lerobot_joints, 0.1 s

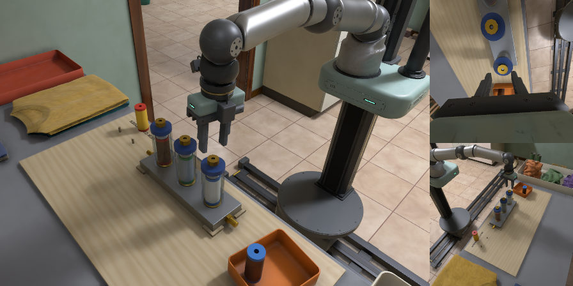R joints -2 67 4 24 -3 85 103, 780 38 231, 7 0 -100, -98 16 -7, 42. Torso joints 579. Base. Camera 1174 450 688, -54 -56 -63, -73 69 1
{"j1.pos": -2.3, "j2.pos": 67.0, "j3.pos": 3.5, "j4.pos": 24.4, "j5.pos": -3.4, "j6.pos": 84.6, "j7.pos": 102.8, "grip.pos": 38, "t1.pos": 579.4, "forward.pos": 0.0, "left.pos": 0.0, "turn_left.pos": 0.0}

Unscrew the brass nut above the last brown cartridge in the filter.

{"j1.pos": -2.2, "j2.pos": 66.9, "j3.pos": 3.5, "j4.pos": 24.5, "j5.pos": -3.4, "j6.pos": 84.5, "j7.pos": 102.7, "grip.pos": 38, "t1.pos": 579.4, "forward.pos": 0.0, "left.pos": -1.9, "turn_left.pos": 0.0}
